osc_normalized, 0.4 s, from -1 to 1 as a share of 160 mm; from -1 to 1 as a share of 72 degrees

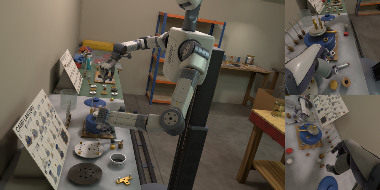R 443 -218 1063, 0 0 -100, 71 70 0, 27, tips 15 18 124, 15 77 126, 6 44 74, -10 40 66, -22 39 60. L 398 133 870, -45 -18 -87, -38 93 0, 19, tips 15 -23 124, 15 -70 125, 6 -44 74, -10 -40 67, -22 -39 60. Base. Camera 513 1326 1538, -19 -92 -33, -98 14 15

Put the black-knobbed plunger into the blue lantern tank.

[0.000, 0.000, 0.000, 0.000, 0.000, 0.000, 0.43, 0.000, 0.000, 0.000, 0.000, 0.000, 0.000, 0.000, 0.000, 0.000, 0.000, 0.000, 0.000, 0.000, 0.000, 0.000, 0.002, 0.007, -0.034, 0.000, 0.000, 0.000, 0.61, 0.000, 0.000, 0.000, 0.000, 0.000, 0.000, 0.000, 0.000, 0.000, 0.000, 0.000, 0.000, 0.000, 0.000, 0.000, 0.000, 0.000, 0.000]
